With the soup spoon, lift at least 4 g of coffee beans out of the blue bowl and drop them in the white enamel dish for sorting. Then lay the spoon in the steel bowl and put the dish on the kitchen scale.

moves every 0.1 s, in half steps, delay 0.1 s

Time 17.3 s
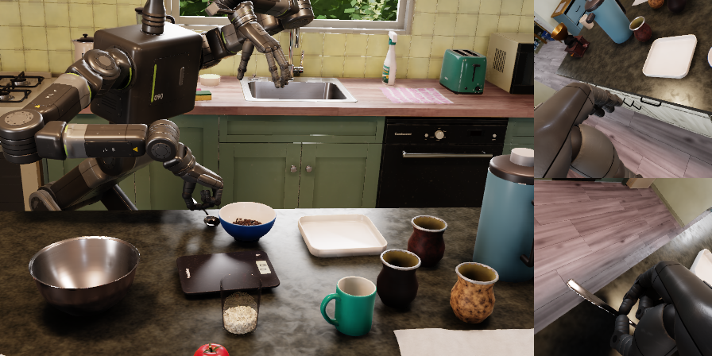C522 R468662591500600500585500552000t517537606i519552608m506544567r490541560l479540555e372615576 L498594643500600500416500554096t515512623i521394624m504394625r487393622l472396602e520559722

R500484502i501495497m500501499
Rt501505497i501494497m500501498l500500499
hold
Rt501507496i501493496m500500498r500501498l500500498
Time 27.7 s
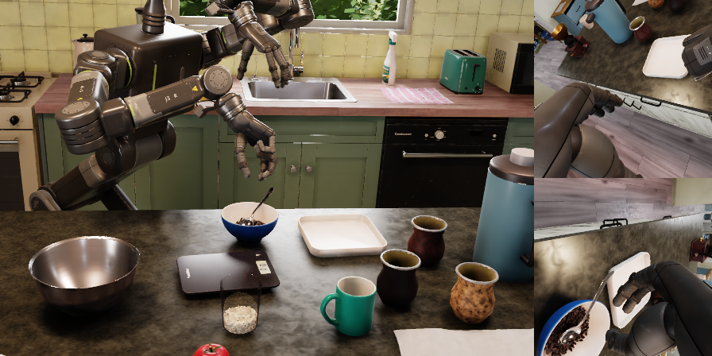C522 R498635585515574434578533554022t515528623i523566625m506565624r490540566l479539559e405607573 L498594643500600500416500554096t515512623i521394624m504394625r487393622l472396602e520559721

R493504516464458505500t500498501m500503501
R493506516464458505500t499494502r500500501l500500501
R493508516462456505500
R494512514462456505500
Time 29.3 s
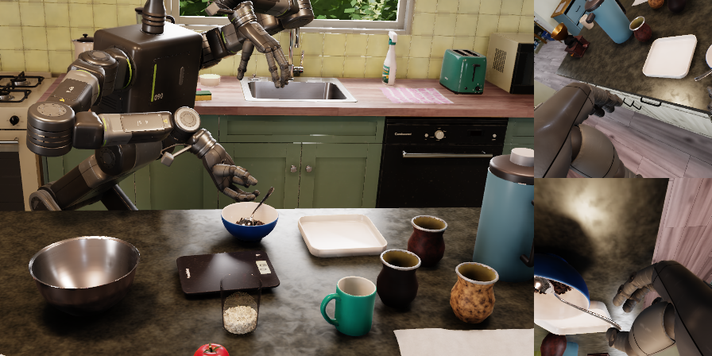C522 R496648593589511456505595532026t515526625i524567625m506567625r490540566l479539560e388609573 L498594643500600500416500554096t515512623i521394624m504394625r487393622l472396602e520559721

hold
R500498502500500500500
hold
hold
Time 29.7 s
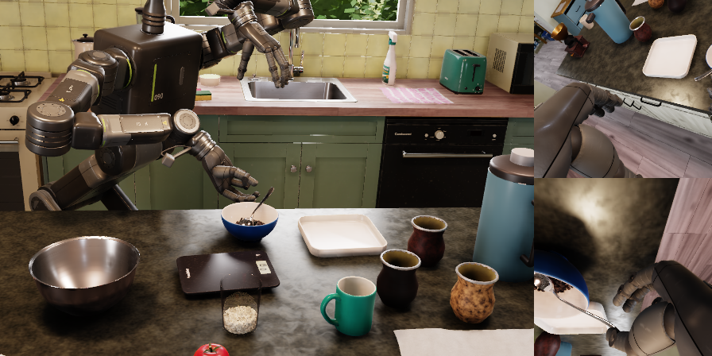C522 R496649593590511457504595531026t515526625i524567625m506567625r490540566l479539560e388609573 L498594643500600500416500554096t515512623i521394624m504394625r487393622l472396602e520559721

hold
hold
hold
hold
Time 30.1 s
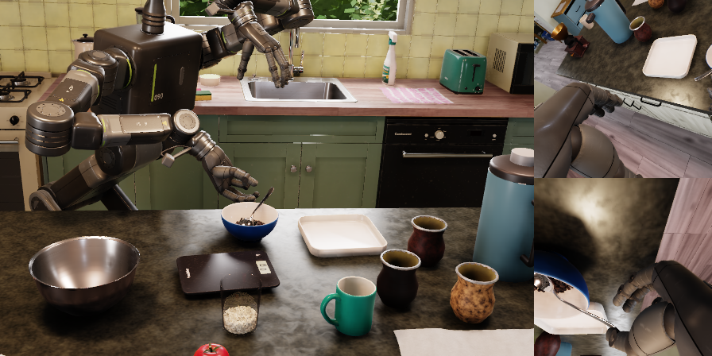C522 R496649593589511457504595532026t515526625i524567625m506567625r490540566l479539560e388609573 L498594643500600500416500554096t515512623i521394624m504394625r487393622l472396602e520559721

R508500496494502500500
R518502493490504502500
R526504489488504502500
R526504487488504502500
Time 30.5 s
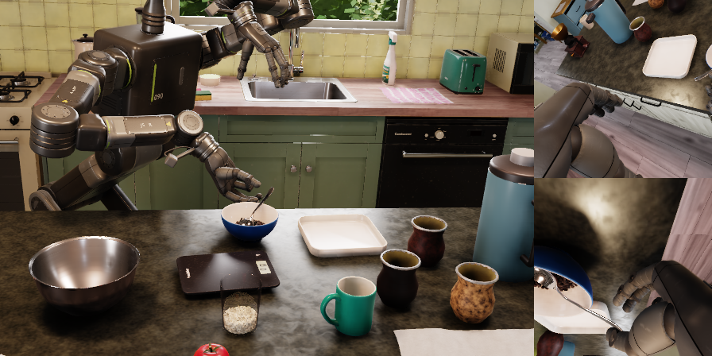C522 R500649591589509454504596526026t515526625i524567625m506567625r490540566l479539560e392610573 L498594643500600500416500554096t515512623i521394624m504394625r487393622l472396602e520559721

R522502489
R518500493
R510496496
R504496500
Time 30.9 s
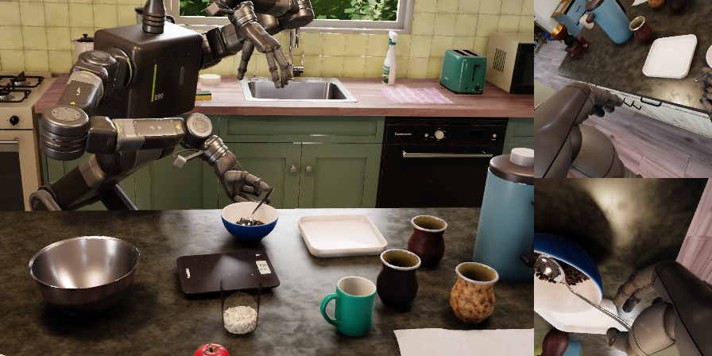C522 R504650589588508453504597523026t515526625i524567625m506567625r490540566l479539560e396611573 L498594643500600500416500554096t515512623i521394624m504394625r487393622l472396602e520559721

hold
R500498502
hold
Rt500503500i500499501m500498500
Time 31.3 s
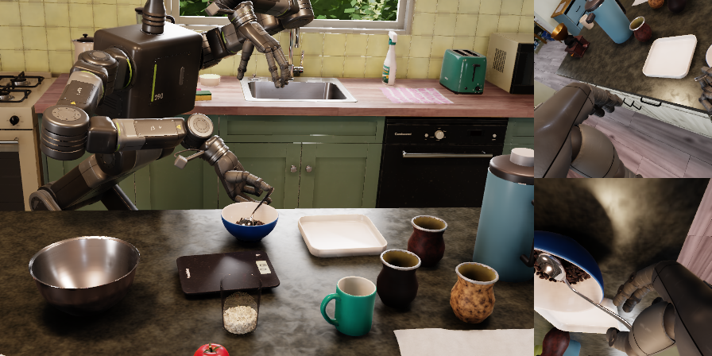C522 R504650589588508453504597523026t515526625i524567625m506567625r490540566l479539560e396611573 L498594643500600500416500554096t515512623i521394624m504394625r487393622l472396602e520559721

Rt500506500i500497501m500495500
Ri500496500m500495500
Rt500505500i500493500m500495500
Rt500505500i500494500m500495500
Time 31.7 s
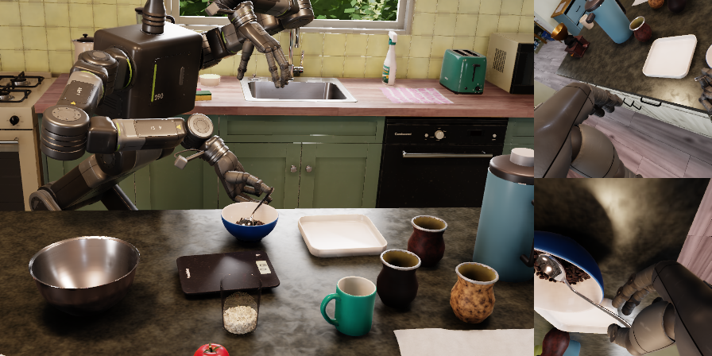C522 R504650589588508453504597523015t515532625i524563626m506562625r490540566l479539560e396611573 L498594643500600500416500554096t515512623i521394624m504394625r487393622l472396602e520559721

Rt500505500i500494500m500495500
Rt500505500i500493500m500495500
Rt500505500i500494500m500495500
Rt500505500i500493500m500495500
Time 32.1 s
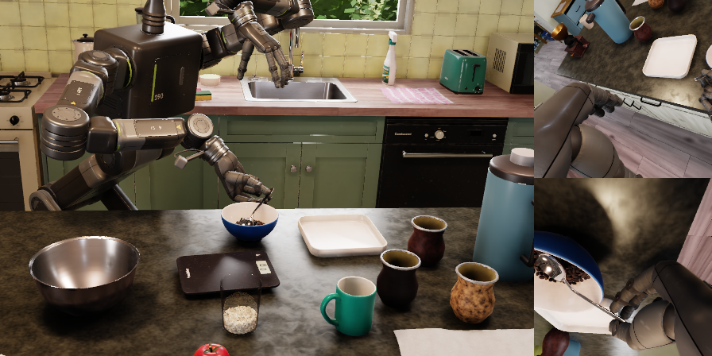C522 R504650589588508453504597523003t515538625i524555626m506556626r490540566l479539560e396611573 L498594643500600500416500554096t515512623i521394624m504394625r487393622l472396602e520559721

Rt500505500m500495500
Rt500508497i499494497m500497498l500500499
Rt501516493i497491496m499495496r500500497l500500498
Rt502523489i496489494m499492494l501500497
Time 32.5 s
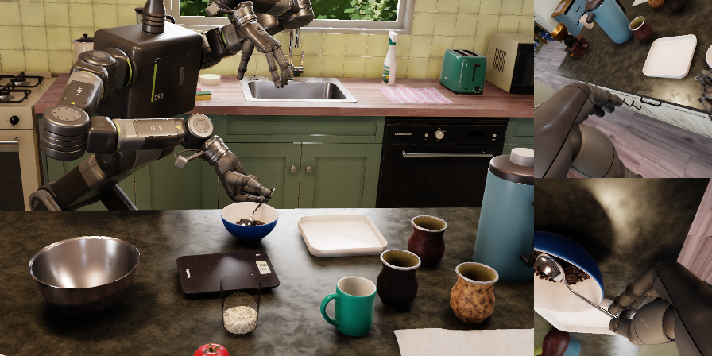C522 R504650589588508453504597523000t515540625i524553626m506553625r490540565l479539559e396611573 L498594643500600500416500554096t515512623i521394624m504394625r487393622l472396602e520559721

Rt503521491i497488495m499492496r500500497
Rr500500497l501501497
Rr500500497
Rt502520492i496487495r500500497l500500498
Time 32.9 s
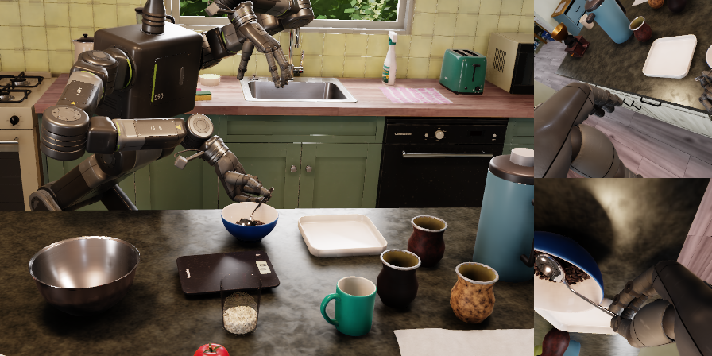C522 R504650589588508453504597523000t515541624i525553626m506553625r490540561l479540555e396611573 L498594643500600500416500554096t515512623i521394624m504394625r487393622l472396602e520559721

Rr500500497l500500498
hold
Rr500501498l500501498
hold
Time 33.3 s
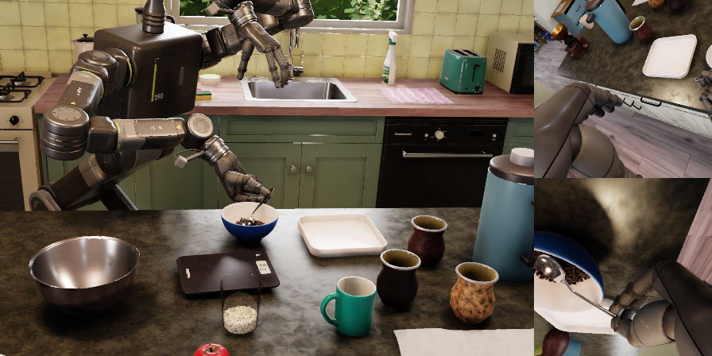C522 R504650589588508453504597523000t515541624i523553626m506553625r490540558l479540553e396611573 L498594643500600500416500554096t515512623i521394624m504394625r487393622l472396602e520559721

hold
Rr500501498l500501499
hold
hold
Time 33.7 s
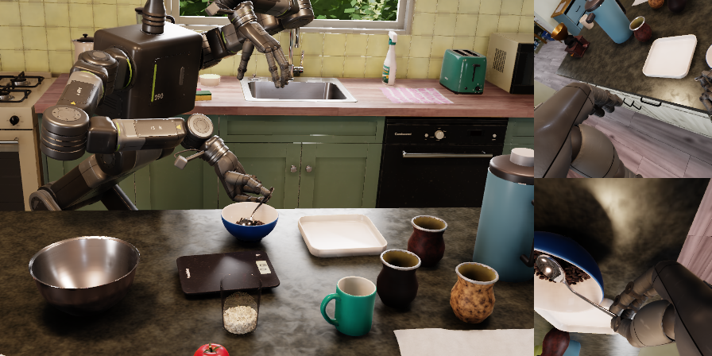C522 R504650589588508453504597523000t515541624i523553626m506553625r490541557l478541552e396611573 L498594643500600500416500554096t515512623i521394624m504394625r487393622l472396602e520559721

R500494504r499502499l500501499
R500480504508500496500
R500466504518500491500
R500452504526500487500
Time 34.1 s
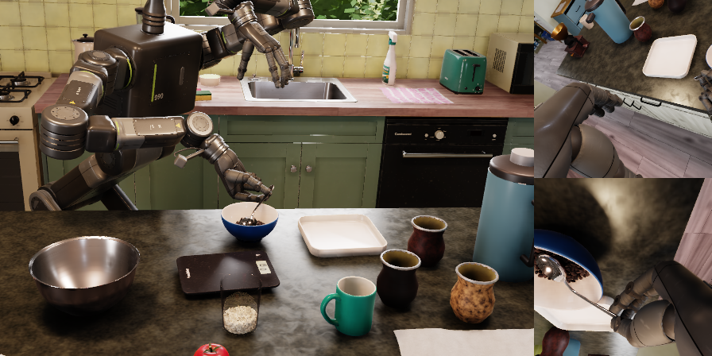C522 R504647589588508454507595529000t515541624i523553626m506553625r490543556l478542551e394610573 L498594643500600500416500554096t515512623i521394624m504394625r487393622l472396602e520559721

R500448504533498485500
R504454506535498483500
R506462508533500481500
R508472510533500483500
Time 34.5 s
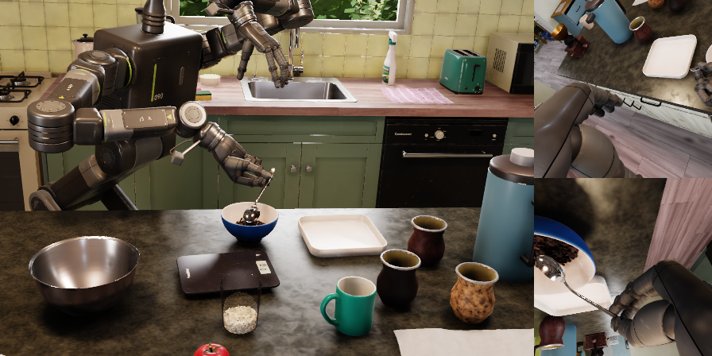C522 R505638590589508456517584551000t515541624i523553626m506553625r490543556l478542551e388607572 L498594643500600500416500554096t515512623i521394624m504394625r487393622l472396602e520559721

R510478510531498485500
R506494506520498489500
R502508502510500492500
R498520500500500498500
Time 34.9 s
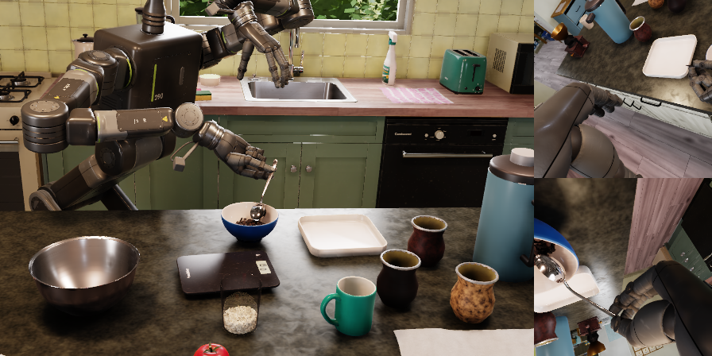C522 R506637591590508458524573564000t515541624i523553626m506553625r490543556l478542551e386608573 L498594643500600500416500554096t515512623i521394624m504394625r487393622l472396602e520559721

R498526498492500504500
R498530498484500509500e512500498
R498528498478500511500
R496524496474500513500
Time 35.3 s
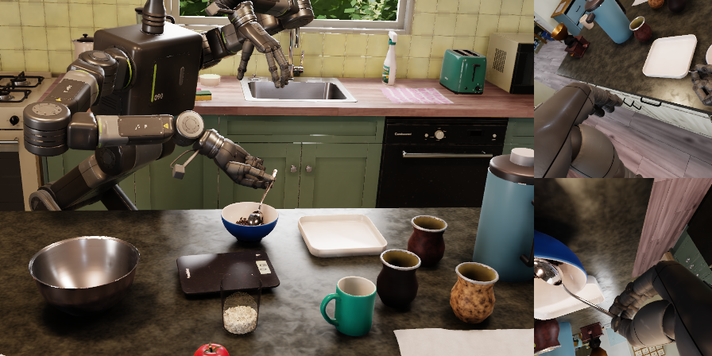C522 R506643590590508457520580556000t514541624i523553626m506553625r490543556l478542551e388609573 L498594643500600500416500554096t515512623i521394624m504394625r487393622l472396602e520559721

R494524494474500513500
R492520492476500513500
R492514490478500511500
R492510488480500509500
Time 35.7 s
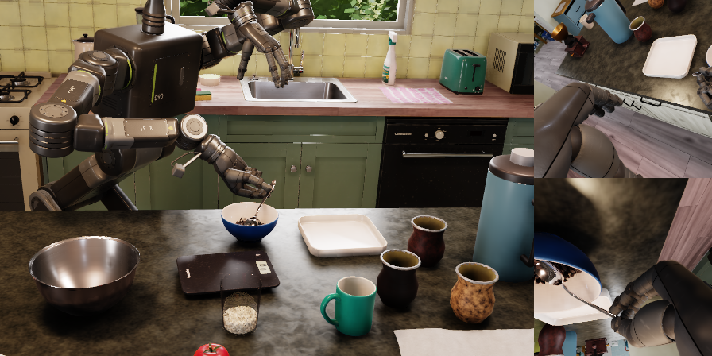C522 R504647588589508456512590541000t514541624i523553626m506553625r490543556l478542551e390610573 L498594643500600500416500554096t515512623i521394624m504394625r487393622l472396602e520559721

R492504488484500507500
R491492484
R489480480500502500500
R489480482500502500500
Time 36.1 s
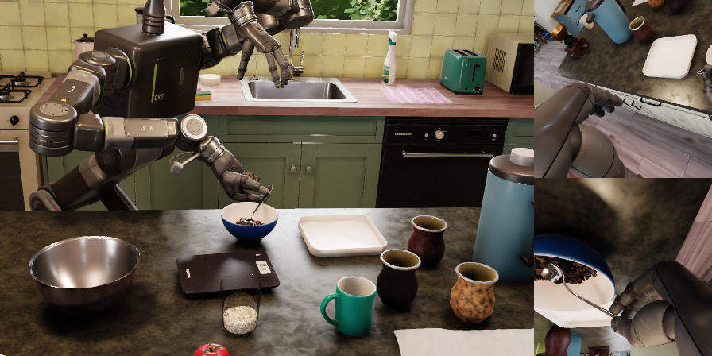C522 R503647584589508455509593535000t514541624i523553626m506553625r490543556l478542551e388608572 L498594643500600500416500554096t515512623i521394624m504394625r487393622l472396602e520559721

R490486488494500504500
R496490496486500508500
R500490502480500509500t503521491i497487494m500493497
R504494508478500511500
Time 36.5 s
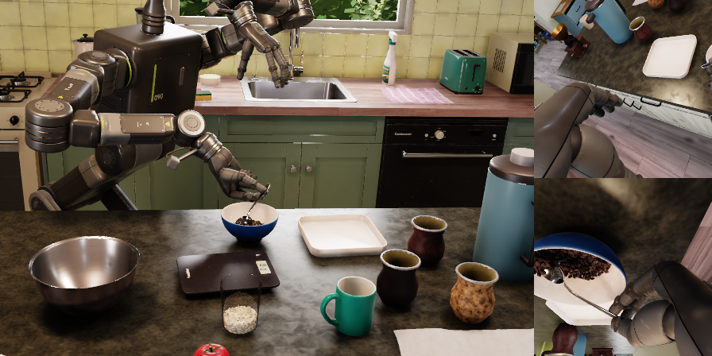C522 R501645582589508454505596527000t515541624i523553626m506553625r490543556l478542551e389607572 L498594643500600500416500554096t515512623i521394624m504394625r487393622l472396602e520559721

R504496512476500511500
R504498512474500513500
R506500514471500515500
R506504514469500515500
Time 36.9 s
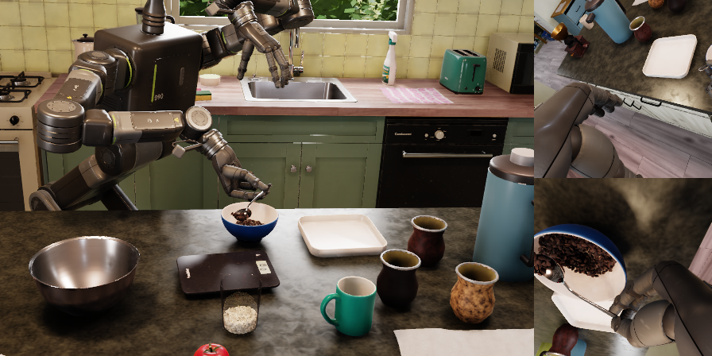C522 R502645584588508453496599509000t515541624i523553626m506553625r490543556l478542551e396607572 L498594643500600500416500554096t515512623i521394624m504394625r487393622l472396602e520559721

R506504512472500513500
R504504510474502511500
R502502506480502509500
R500500506488500506500
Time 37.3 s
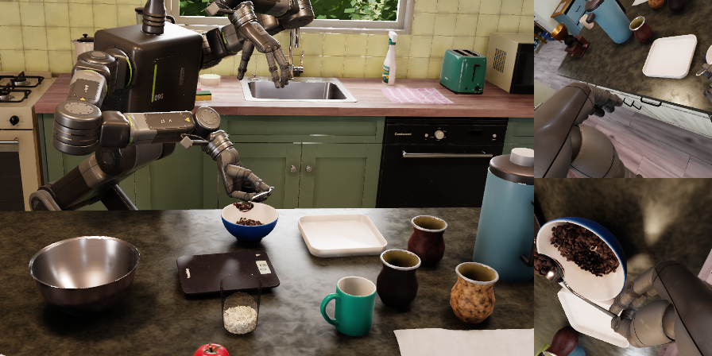C522 R503646586587507451487599491000t515541624i523553626m506553625r490543556l478542551e404608573 L498594643500600500416500554096t515512623i521394624m504394625r487393622l472396602e520559721

hold
hold
R500496502
hold
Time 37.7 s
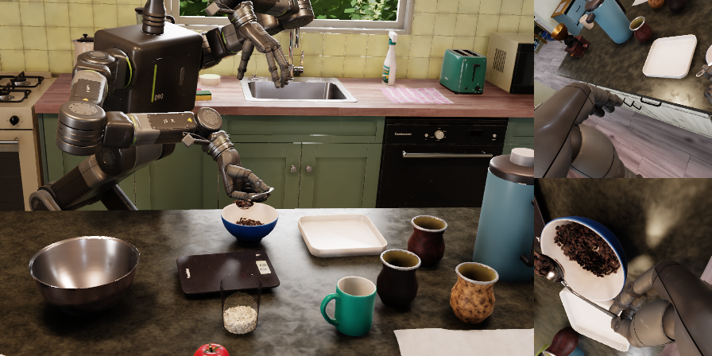C522 R503646586587506451487598489000t515541624i523553626m506553625r490543556l478542551e404608573 L498594643500600500416500554096t515512623i521394624m504394625r487393622l472396602e520559721

hold
hold
hold
hold
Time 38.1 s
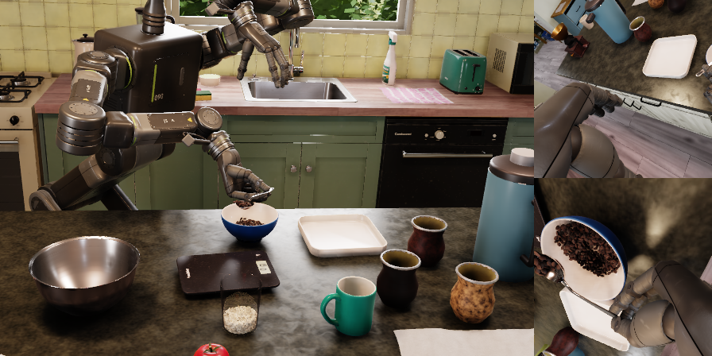C522 R503646586587506451487599489000t515541624i523553626m506553625r490543556l478542551e404608573 L498594643500600500416500554096t515512623i521394624m504394625r487393622l472396602e520559721

R518500507494500504500
R538504509490500506500
R554506512490500506500
R560506512492500504500
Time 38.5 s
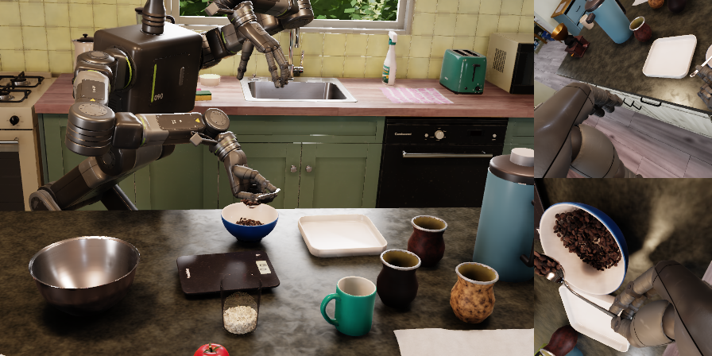C522 R510647587587507451484597484000t515541624i523553626m506553625r490543556l478542551e412609575 L498594643500600500416500554096t515512623i521394624m504394625r487393622l472396602e520559721

R567504516
R571502518500500500500
R575500519504500498500e565500526
R575500519506500496500
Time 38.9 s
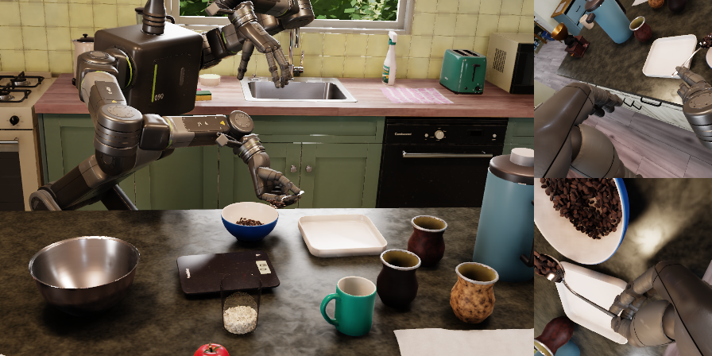C522 R525649590587507451484597484000t515541624i523553626m506553625r490543556l478542551e426610580 L498594643500600500416500554096t515512623i521394624m504394625r487393622l472396602e520559721

R577500519508500496500
R575500519508500496500
R575500519508500496500
R575500519508498496500
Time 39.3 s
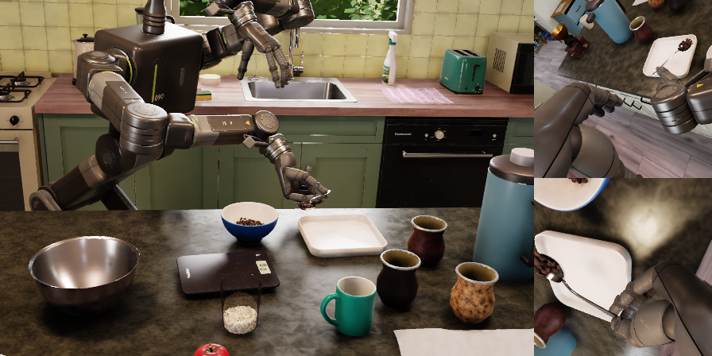C522 R541649593587507451486599490000t515541624i523553626m506553625r490543556l478542551e438611587 L498594643500600500416500554096t515512623i521394624m504394625r487393622l472396602e520559721

R575500519510498494500
R573496517512500492500
R558490512518500491500
R538482507526500487500
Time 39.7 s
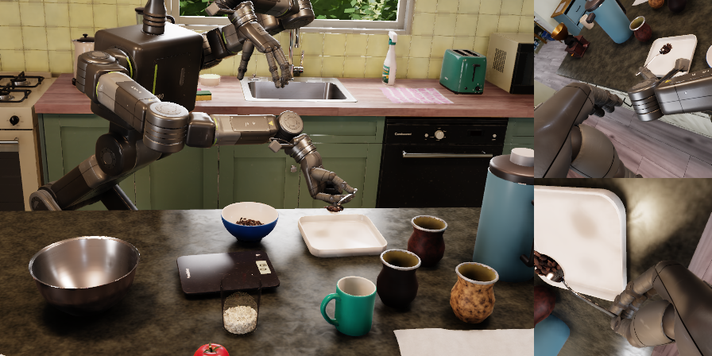C522 R556649596587507452491600499000t515541624i523553626m506553625r490543556l478542551e448612595 L498594643500600500416500554096t515512623i521394624m504394625r487393622l472396602e520559721

R516478501533500483500
R500476496535500481500
R492474490535498481500
R490476488535498483500
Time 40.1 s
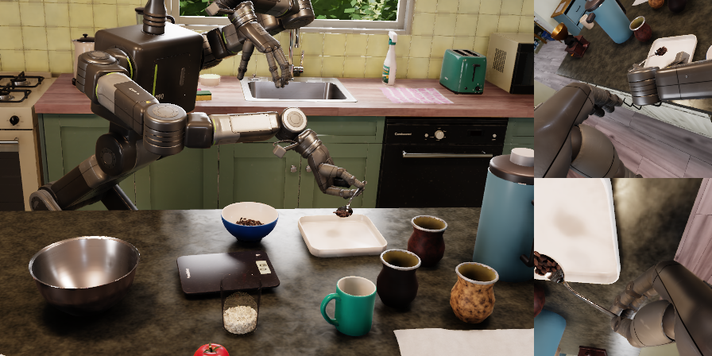C522 R558645595588508454504597524000t515541624i523553626m506553625r490543556l478542551e444614592 L498594643500600500416500554096t515512623i521394624m504394625r487393622l472396602e520559721

R490478488535500483500
R490480486535500481500
R491482484535500481500
R489482480535500483500
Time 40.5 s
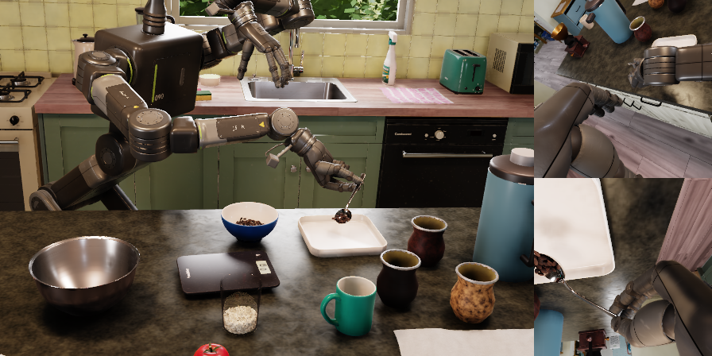C522 R556641592589508456515587547000t515541624i523553626m506553625r490543556l478542551e437616587 L498594643500600500416500554096t515512623i521394624m504394625r487393622l472396602e520559721

R487480480533500483500
R487480478533500481500
R487478478533498481500
R487476476535498483500
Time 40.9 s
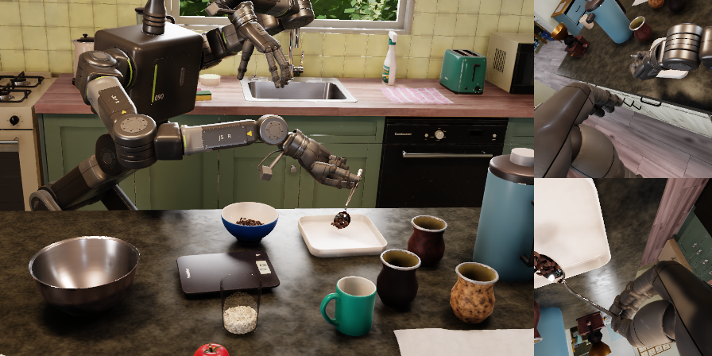C522 R554637587590508458525570567000t515541624i523553626m506553625r490543556l478542551e430619584 L498594643500600500416500554096t515512623i521394624m504394625r487393622l472396602e520559721

R485476475535500483500
R485478475535500483500
R485480473535500481500
R485482471535500481500
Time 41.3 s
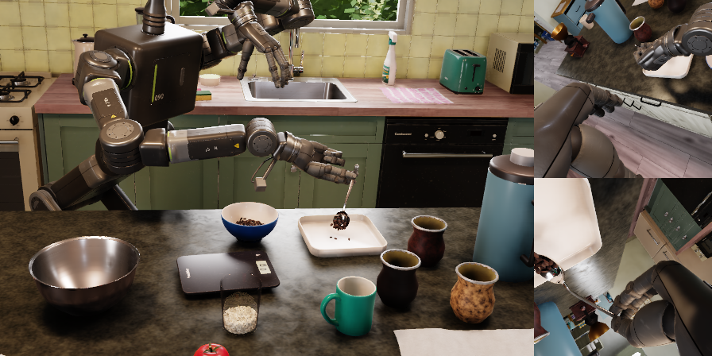C522 R551633582591507460532547582000t515541624i523553626m506553625r490543556l478542551e424622582 L498594643500600500416500554096t515512623i521394624m504394625r487393622l472396602e520559721

R483486471533500483500
R483488471533500483500
R487490478529500485500
R489494482524500487500
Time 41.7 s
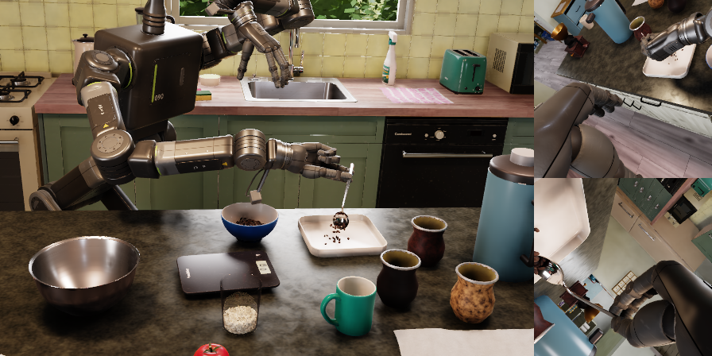C522 R548631576592506461536525590000t515541624i523553626m506553625r490543556l478542551e420627583 L498594643500600500416500554096t515512623i521394624m504394625r487393622l472396602e520559721

R494496492
R498498498504500496500
hold
hold
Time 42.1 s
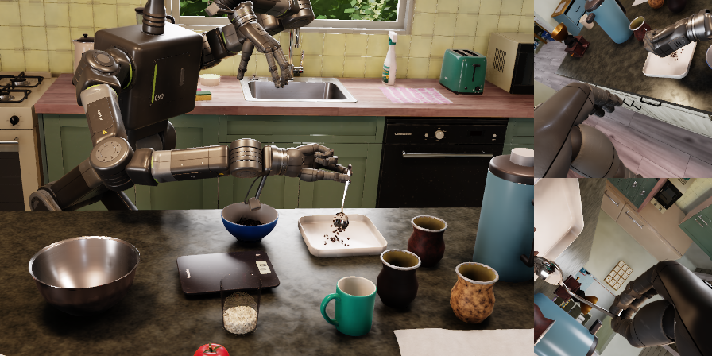C522 R547631574592504462537516591000t514541624i523552626m506553625r490543556l478542551e420632585 L498594643500600500416500554096t515512623i521394624m504394625r487393622l472396602e520559721

R498496504
hold
hold
hold
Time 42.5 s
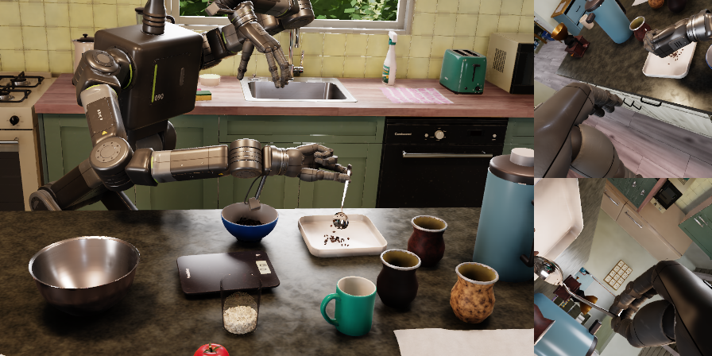C522 R547631574592504462537516591000t514541624i523552626m506553625r490543556l478542551e419632585 L498594643500600500416500554096t515512623i521394624m504394625r487393622l472396602e520559721

Rt504520492m499492496
hold
R494480506498500502500e494482490
R486458510496498502500e487466480
